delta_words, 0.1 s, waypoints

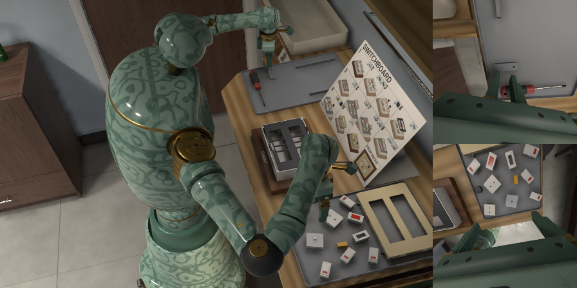R 154 1045 715, 0 100 0, 21 0 -98, 110. L 88 1170 1492, 0 100 0, -10 0 -99, 21. Base. Camera 1242, -8 74 67, 99 11 0

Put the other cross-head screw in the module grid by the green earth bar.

R down 1 near 1 L down 4 away 14 ccw 3 B500500500
